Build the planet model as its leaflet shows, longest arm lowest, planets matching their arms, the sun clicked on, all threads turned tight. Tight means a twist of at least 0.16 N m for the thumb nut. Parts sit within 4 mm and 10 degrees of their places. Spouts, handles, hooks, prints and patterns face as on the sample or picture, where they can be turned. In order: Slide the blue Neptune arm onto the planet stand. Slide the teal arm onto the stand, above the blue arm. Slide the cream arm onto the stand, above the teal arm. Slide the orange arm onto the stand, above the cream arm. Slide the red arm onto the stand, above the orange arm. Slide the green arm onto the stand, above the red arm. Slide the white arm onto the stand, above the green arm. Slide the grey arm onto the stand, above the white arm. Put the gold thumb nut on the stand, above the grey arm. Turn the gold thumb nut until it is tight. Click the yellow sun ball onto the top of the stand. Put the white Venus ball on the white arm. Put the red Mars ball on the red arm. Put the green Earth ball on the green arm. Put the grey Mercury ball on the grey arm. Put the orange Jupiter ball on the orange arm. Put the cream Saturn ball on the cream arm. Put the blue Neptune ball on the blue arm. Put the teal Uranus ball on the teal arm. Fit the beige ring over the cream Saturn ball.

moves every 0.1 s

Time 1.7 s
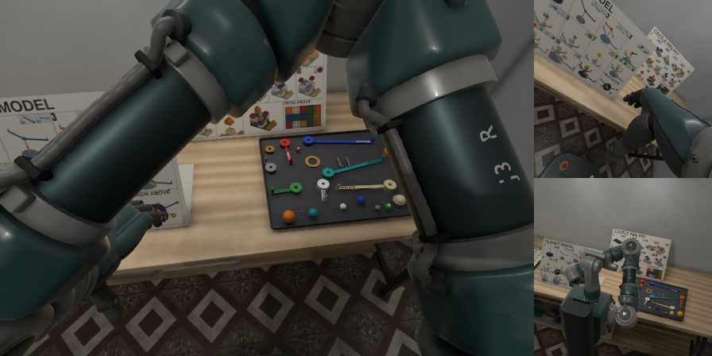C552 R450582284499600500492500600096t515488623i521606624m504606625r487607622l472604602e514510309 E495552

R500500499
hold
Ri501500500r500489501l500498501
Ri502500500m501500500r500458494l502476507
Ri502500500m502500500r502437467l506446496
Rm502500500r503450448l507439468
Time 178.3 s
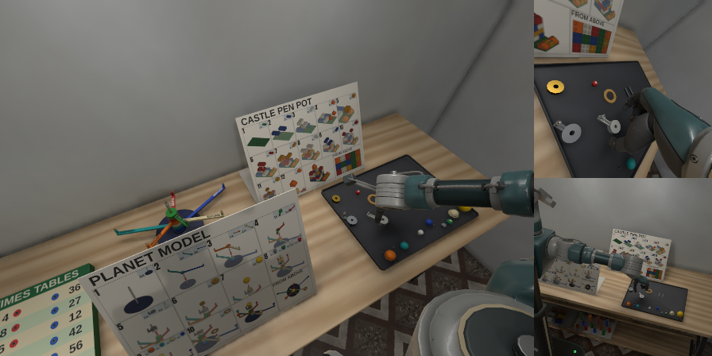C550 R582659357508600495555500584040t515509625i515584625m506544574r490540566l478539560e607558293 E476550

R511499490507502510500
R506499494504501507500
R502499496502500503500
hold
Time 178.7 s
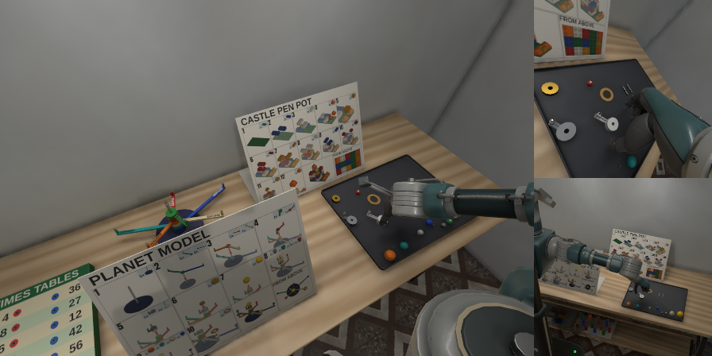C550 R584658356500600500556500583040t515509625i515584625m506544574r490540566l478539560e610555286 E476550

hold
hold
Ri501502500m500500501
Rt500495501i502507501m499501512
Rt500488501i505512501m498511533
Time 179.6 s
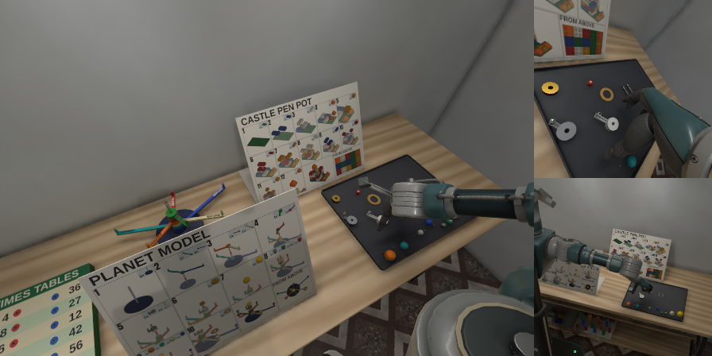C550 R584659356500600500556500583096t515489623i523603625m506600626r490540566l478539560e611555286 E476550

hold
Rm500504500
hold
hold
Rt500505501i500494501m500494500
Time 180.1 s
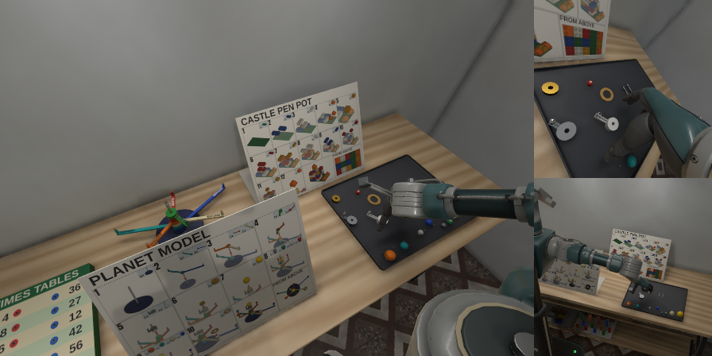C550 R584659356500600500556500583096t515488623i523605625m506606625r490540566l478539560e611555286 E476550

Rt500511501i500488501m500488500
Rt500512501i500489500m500488500
Rt500513500m500488500
Rt500512500i501493499m500488500
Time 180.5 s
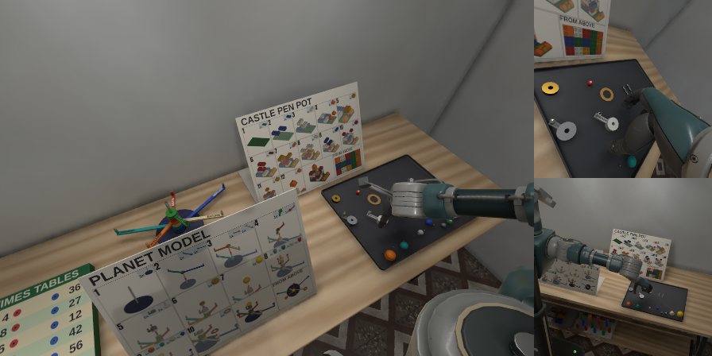C550 R584659356500600500556500583073t515504624i523591625m506591625r490540566l478539560e611555286 E476550

Rt500512500i501489500m500488500
Rt500513500i500488500m500488500
Rt500511500i500488500m500488500
Rt500509500i500493500m500495500
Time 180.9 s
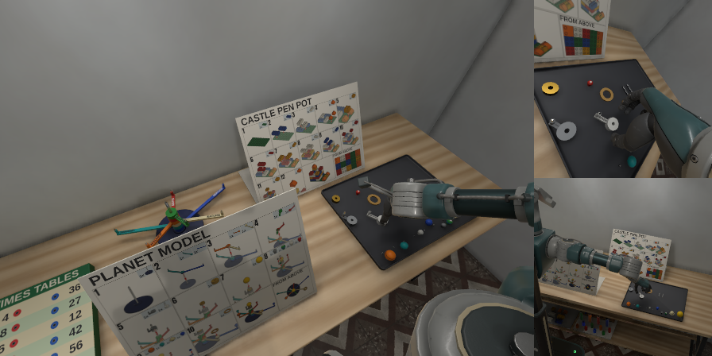C550 R584659356500600500556500583043t515518624i524577626m506575626r490540566l478539560e611555286 E476550

Rt500502500i500495500m500495500
Rt500502500i500496500
Ri500498500
Rt500505499i500497499m500497499r500500497l501500498
Rt500501500i500499500m500499500r500500501l501500500
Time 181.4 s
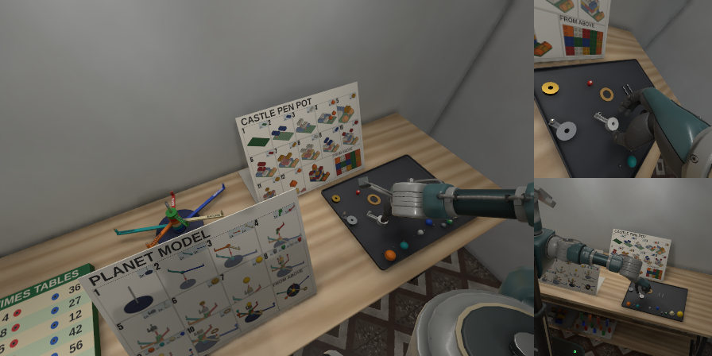C550 R584659356500600500556500583034t515523624i524571625m506571625r490540564l479539559e611555286 E476550

Rr500500501
Rm500501500l500500501
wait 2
R501506500
R502513500
R502519500
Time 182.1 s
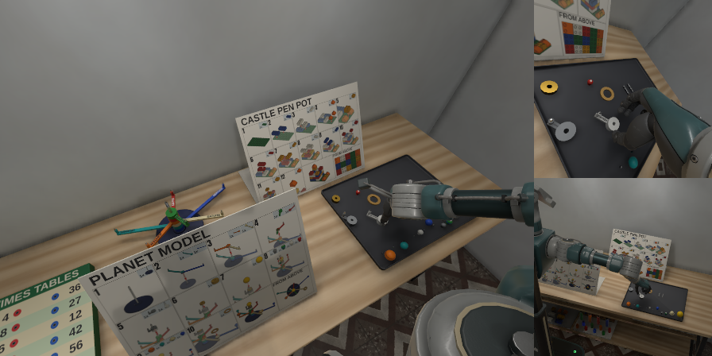C550 R584661356500600500556500583035t515522624i524571625m506572625r490540566l479539560e610556288 E476550

R501520500
R500517499
R499512499
R499506499
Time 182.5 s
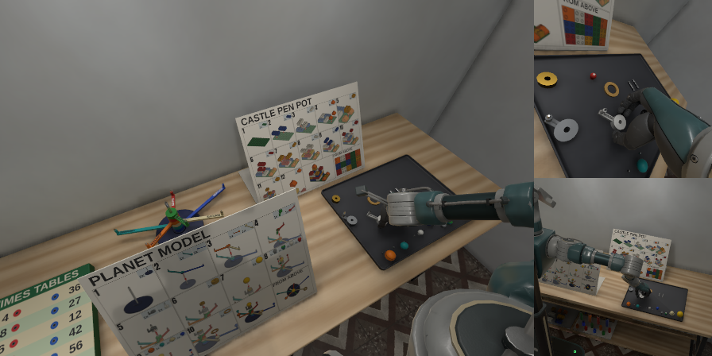C550 R585668356500600500556500583035t515522624i524571625m506572625r490540566l479539560e608558292 E476550

hold
hold
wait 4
R500498499
hold
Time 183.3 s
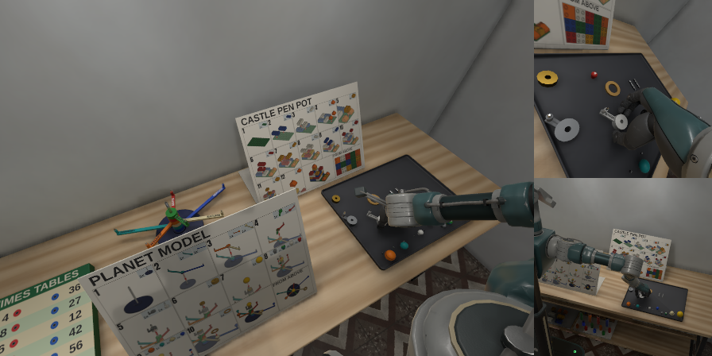C550 R585669356500600500556500583035t515522624i524571625m506572625r490540566l479539560e607559293 E476550

hold
hold
Rt500503500i500497500m500498500
Rt500505500i500495500m500495500
Rt500505500i500495500
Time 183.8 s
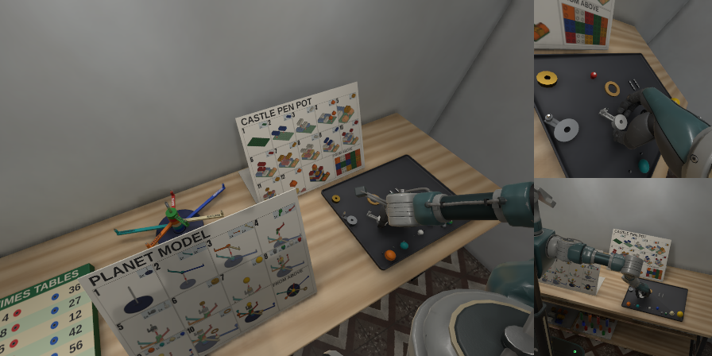C550 R585669356500600500556500583028t515525624i524568626m506569625r490540566l479539560e607558293 E476550

Rt500505500i500494500m500495500
Rt500505500i500494500m500495500
Rt500502500i500498500m500499500
Rt501508498i499497499m500498499r500500499l500500499
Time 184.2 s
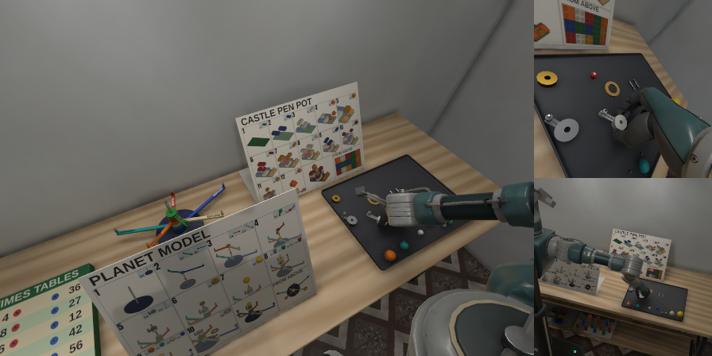C550 R585668356500600500556500583025t515526625i524565626m506566626r490540566l479539560e607558293 E476550

R499500499t501514496i499495498m500496498r500500497l500500497
Rt501515496i499494498m500494498l501500497
Rt501516496i499491498m499492498r500500497
Rt501515496r500500497l501501497
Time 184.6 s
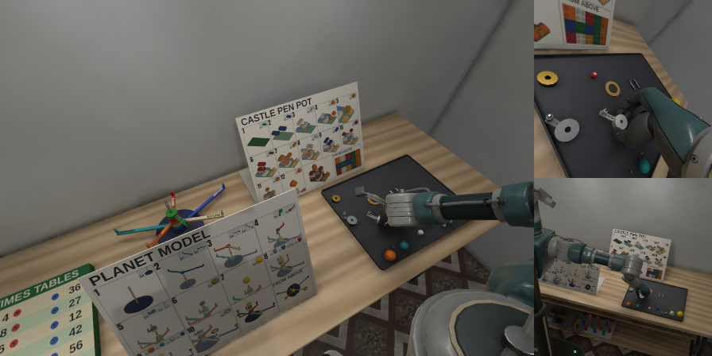C550 R584669356500600500556500583023t515528624i524565626m506566625r490540563l479539556e607559293 E476550

hold
Rt502515496m500493497r500500497l500500498
Rr500500497l500500498
Rt502519495i498491497m500492497l500500498
Rt502520494m500491497r500501498l500501498
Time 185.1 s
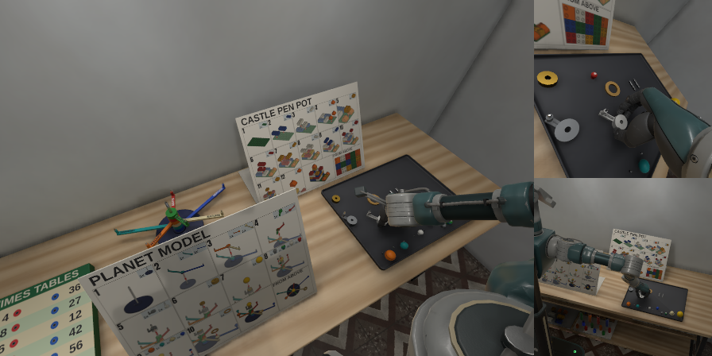C550 R584669356500600500556500583022t515528625i524564626m506566625r490540558l479540552e607559293 E476550

Ri498490497
Rr500501499l500501499
Rr499501499l500501499
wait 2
R499490499r500502499
R496480500
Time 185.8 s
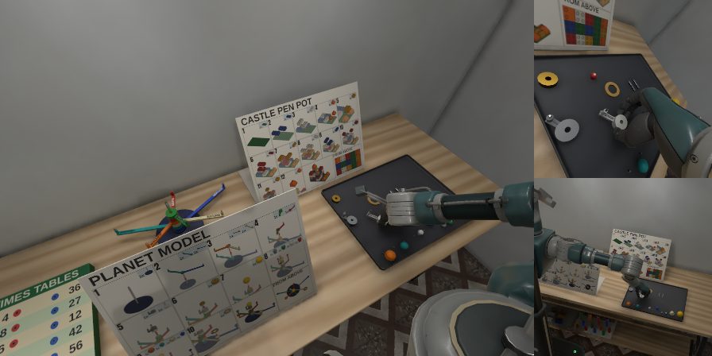C550 R584666356500600500556500583022t515528624i524564626m506566625r490542556l478542551e608558292 E476550

R488467503
R478461506
R465460510500499500500
R456465512
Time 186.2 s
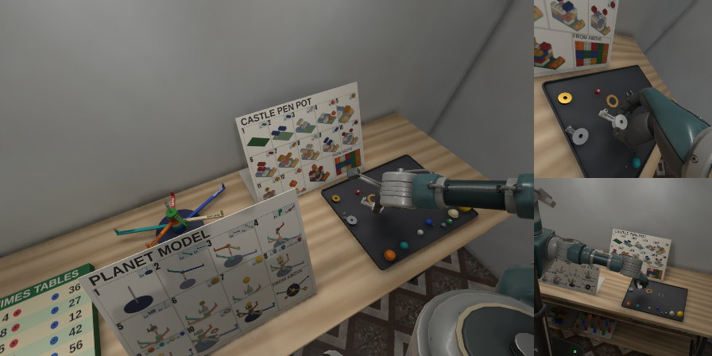C550 R574652360500600500555500583022t515528624i524564626m506566625r490543556l478542551e609556289 E476550

R449469514
R448472514500499500500
R446475513e482503531
R446477511500499500500e478502533
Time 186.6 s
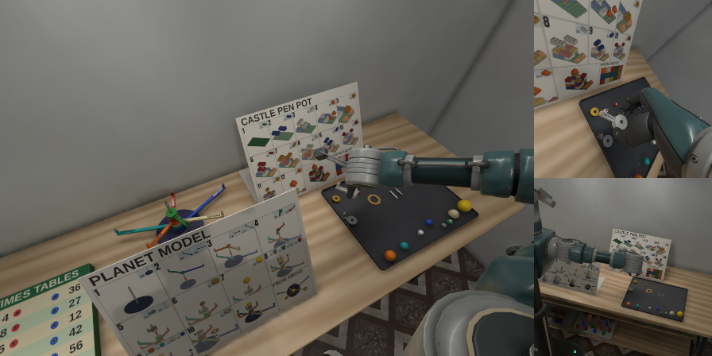C550 R554641365500600500554500584022t515528624i524564626m506566625r490543556l478542551e604558298 E476550

R445477511500498500500e475500534
R445479509500498500500e473501533
R444479508500498500500e468501534
R443480506e465499534
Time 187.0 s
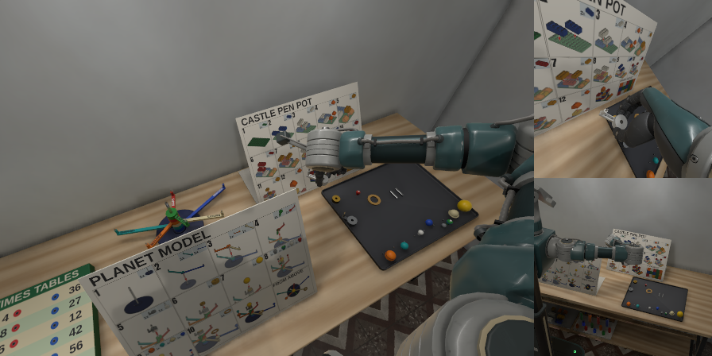C550 R532633369500600500552500585022t515528624i524564626m506566625r490543556l478542551e593558312 E476550

R443481505500498500500
R443482504501498500500
R443482502501498500500
R442482500500498500500
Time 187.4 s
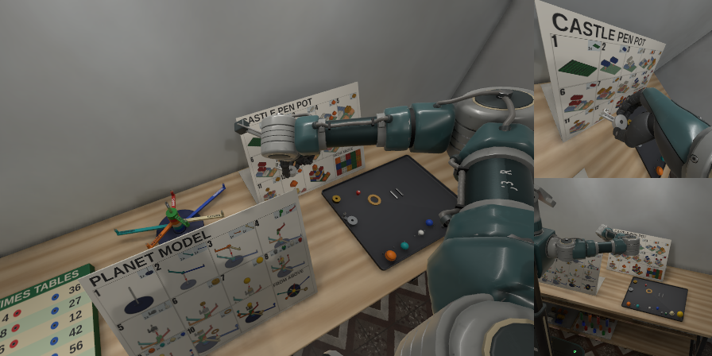C550 R509626370500600500550500587022t515528624i524564626m506566625r490543556l478542551e577558324 E476550

R442482498500497500500e455496523
R442483496500497500500e451494521
R442484494501497500500e450494518
R442486491500497500500
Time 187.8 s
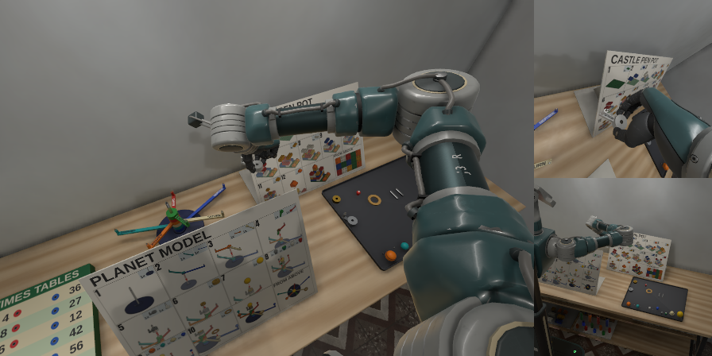C550 R486620369500600500547500589022t515528624i524564626m506566625r490543556l478542551e558556333 E476550

R442485489500497500500
R443487487500497500500
R443488484501496500500e450498505
R443489482501496501500e448497502
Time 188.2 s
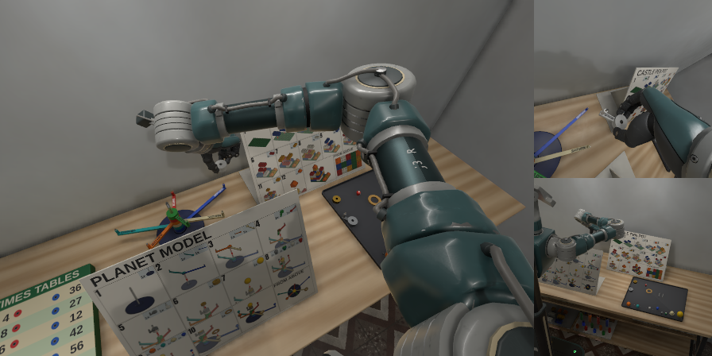C550 R464616363500600500542500591022t515528624i524564626m506566625r490543556l478542551e538556337 E476550

R444490479501496501500e448497499
R445493477500496500500e449498496
R447497474500496500500
R450501473500496500500
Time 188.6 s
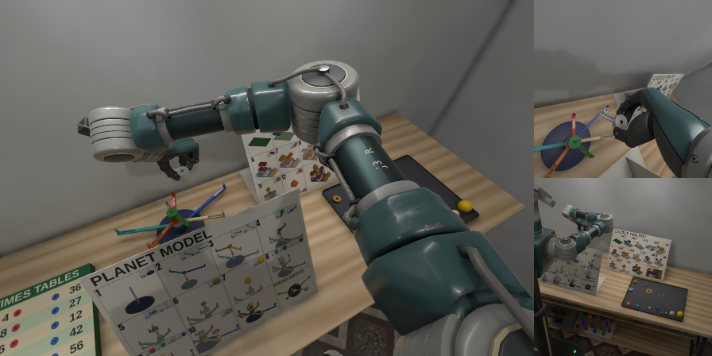C550 R442613354500600500538500593022t515528624i524564626m506566625r490543556l478542551e518555336 E476550

R460509476500497501500
R471516482500497501500
R485521489
R493519494e489509496
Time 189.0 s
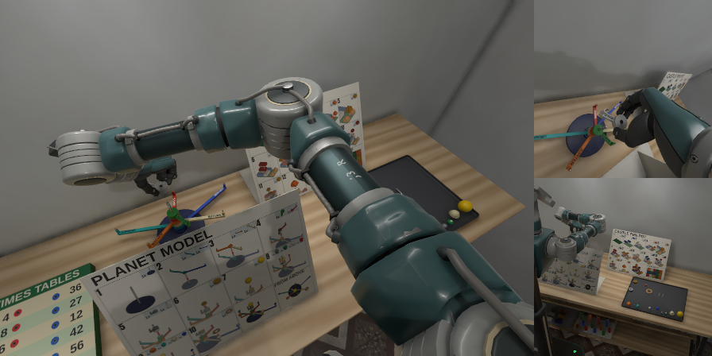C550 R432619348500600500535500594022t515528624i524564626m506566625r490543556l478542551e507559332 E476550

R499512498
R500504499
hold
hold
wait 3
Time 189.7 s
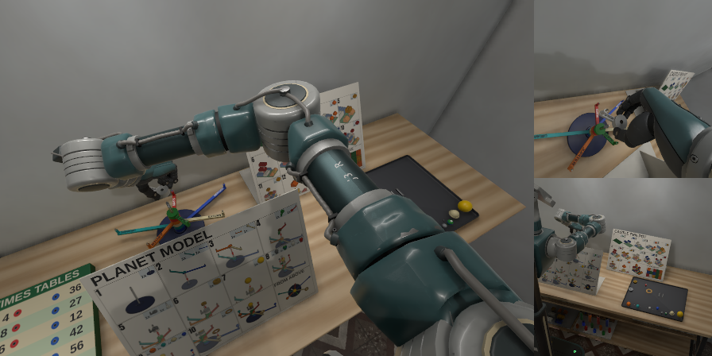C550 R432622348499600500535500594022t515528624i524564626m506566625r490543556l478542551e506560332 E476550

R498507498501502499500
R496514498501504499500
R496520497
R497519498500502499500
